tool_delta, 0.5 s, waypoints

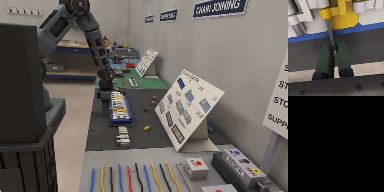R -177 414 938, 0 100 0, 20 0 -98, 10. Base. Camera 456, 3 33 94, 100 -8 0

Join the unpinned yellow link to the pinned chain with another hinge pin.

R507500500500500500490 B500500500
